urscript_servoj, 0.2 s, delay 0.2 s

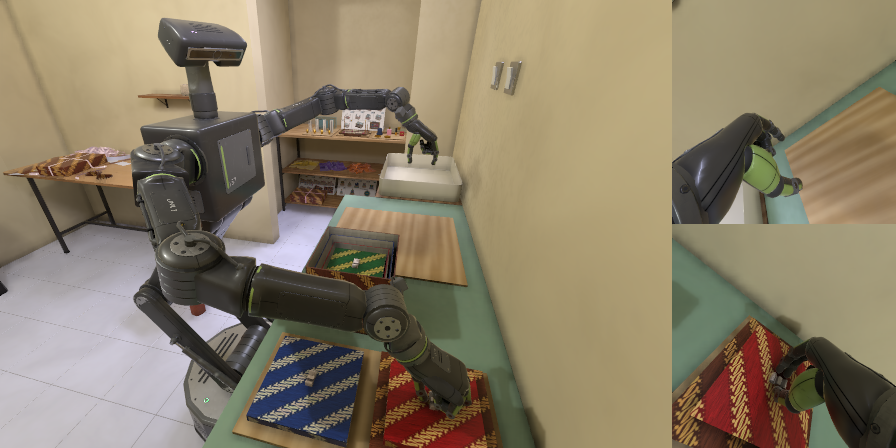R joints 75 45 -85 56 -104 44 -166, 661 -371 59, -1 1 -100, 100 3 -1, 21, tips 15 29 124, 23 65 126, 6 65 125, -10 40 66, -21 39 60. L joints 115 55 -110 82 87 -60 29, 603 350 280, 1 0 -100, -100 -1 -1, 43, tips 15 -7 125, 15 -86 126, 6 -44 75, -10 -40 66, -21 -39 60. Torso joints 416. Base. Camera 574 -729 581, -22 85 -47, 97 25 0
servoj([1.3033, 0.7823, -1.4781, 0.9838, -1.8177, 0.7606, -2.8900]) # right
rq_move(200) # right
set_thumb([0.015, 0.029, 0.124]) # right
set_index([0.023, 0.065, 0.126]) # right
set_middle([0.006, 0.065, 0.125]) # right
set_ring([-0.010, 0.040, 0.066]) # right
set_little([-0.021, 0.039, 0.060]) # right
servoj([2.0146, 0.9617, -1.9126, 1.4291, 1.5105, -1.0476, 0.5104]) # left
rq_move(142) # left
set_thumb([0.015, -0.007, 0.125]) # left
set_index([0.015, -0.086, 0.126]) # left
set_middle([0.006, -0.044, 0.075]) # left
set_ring([-0.010, -0.040, 0.066]) # left
set_little([-0.021, -0.039, 0.060]) # left
set_torso([0.416])
set_base([0.000, 0.000, 0.0000])

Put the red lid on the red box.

servoj([1.2998, 0.7765, -1.4777, 0.9743, -1.8161, 0.7562, -2.8945]) # right
rq_move(199) # right
set_thumb([0.015, 0.030, 0.124]) # right
set_index([0.024, 0.065, 0.126]) # right
set_middle([0.006, 0.065, 0.126]) # right
set_little([-0.021, 0.039, 0.059]) # right
servoj([2.0139, 0.9606, -1.9125, 1.4273, 1.5111, -1.0473, 0.5096]) # left
set_ring([-0.010, -0.040, 0.067]) # left
